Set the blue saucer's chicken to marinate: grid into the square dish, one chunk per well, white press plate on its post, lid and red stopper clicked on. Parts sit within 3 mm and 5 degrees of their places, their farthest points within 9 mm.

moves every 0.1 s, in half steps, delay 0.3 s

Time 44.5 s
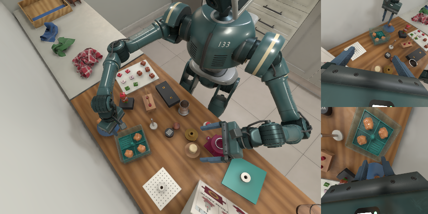C560 R435681322500600492454493412038e442633400 L526648293417555507515510598110e625666310

R409534562508508510500
R416546559506508510500
R427560552506508510500
R444568539506506510500
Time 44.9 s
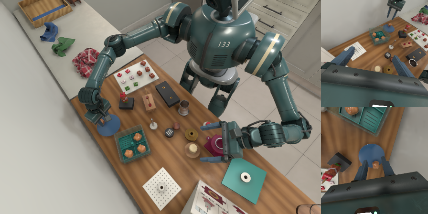C560 R416684335493600497450494414038e436633410 L526648293417555507515510598110e625666310

R465562523505504508500
R484546511502502504500
R495524504501502503500
hold
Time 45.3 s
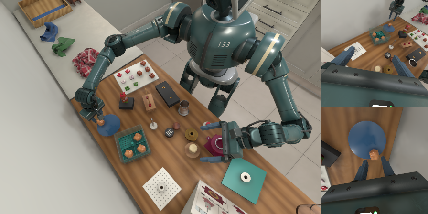C560 R402697345486599501446493416038e435637415 L526648293417555507515510598110e625666310

hold
hold
hold
R498514499500500500508
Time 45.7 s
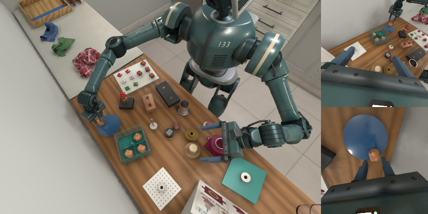C560 R401702346484599502446493416038e435639416 L526648293417555507515510598110e625666310

R498528499498500499500
R498544499
R497546498
R497538498
R497526501
R500514500
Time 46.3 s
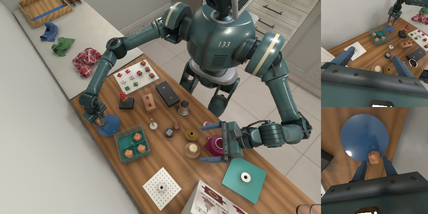C560 R400707346485599502446493416046e435641415 L526648293417555507515510598110e625666310

hold
R500500500
hold
R500500500500500500496
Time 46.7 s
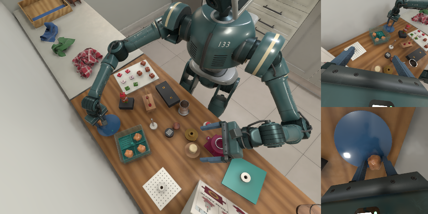C560 R400713346484599502446493416046e436644414 L526648293417555507515510598110e625666310

R500500500
R500500500500500500496
R500500500500500500496
hold
R500500500500500500496
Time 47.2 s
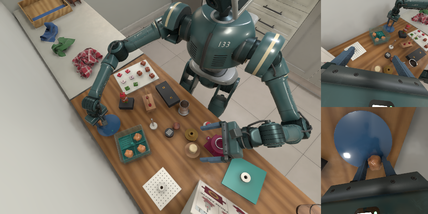C560 R400713346484599502446493416042e436644414 L526648293417555507515510598110e625666310

hold
R500500500500500500496
hold
R500500500500500500496
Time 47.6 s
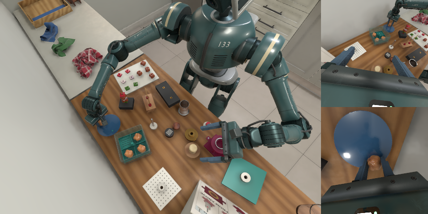C560 R400713346484599502446493416036e436644414 L526648293417555507515510598110e625666310

R500496500
R500482500500500500506
R501462498
R508434495500498500500
R514412488500494500500
R530406476500492500500
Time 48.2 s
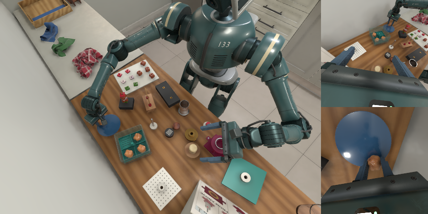C560 R400710346484599502446493416034e436644414 L526648293417555507515510598110e625666310

R547414465500492500500
R564428452502492501500
R575442445500494500500
R583458438500494500500
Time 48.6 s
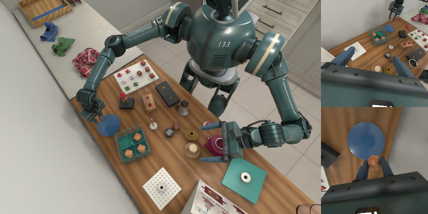C560 R404693342484599501449492414034e435637415 L526648293417555507515510598110e625666310

R584474436501492498500
R588490434501492498500
R587504436500492500500
R581522439499494502500
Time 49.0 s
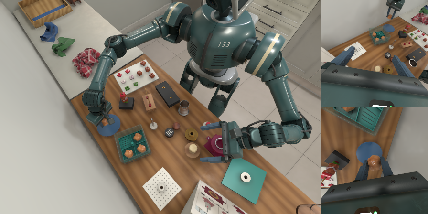C560 R420682331484599500453492412034e438631407 L526648293417555507515510598110e625666310

R569538446500494500500
R547542465498494499500
R524538484
R506522494
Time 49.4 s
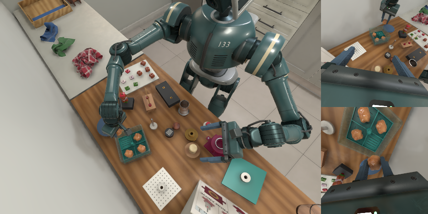C560 R438684318484599499458493410034e445631395 L526648293417555507515510598110e625666310

R501508498500500500500
hold
hold
R497514501500504500500
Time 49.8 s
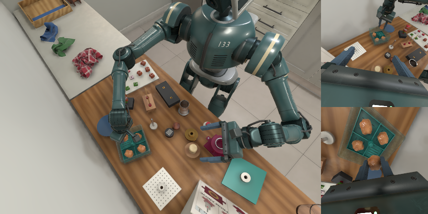C560 R442690314484599498460492409034e449635391 L525648293417555507515510598110e625666310

R492530502500506500500
R489546503500506500500
R488552505
R491558504
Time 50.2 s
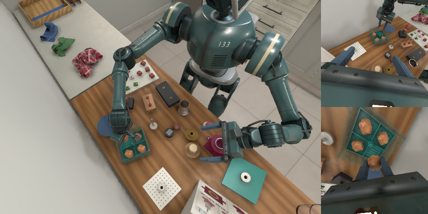C560 R442692314484599499458492409034e449635390 L526648293417555507515510598110e625666310

R491556504
R495546501
R497534501
R500524500
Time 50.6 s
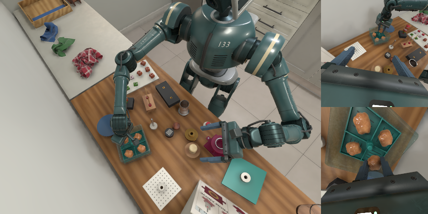C560 R440705315484599499457492410034e450642391 L526648293417555507515510598110e625666310

R500516500
R499508502
R499504502
hold
